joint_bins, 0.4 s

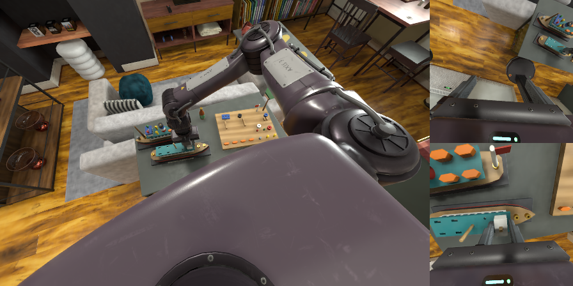R joints 85 22 -116 96 -63 -8 3, 425 -79 107, 0 0 -100, -34 -94 0, 32. L joints 12 139 3 118 -77 50 120, 348 385 499, 0 0 -100, 0 -100 0, 110. Torso joints 874. Base. Head -31 65. Camera 108 -30 745, 36 -23 -90, -52 -85 0

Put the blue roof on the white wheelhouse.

141 141 135 142 117 136 129 139 128 128 128 128 128 128 128 255 128 128 128 128 128 128
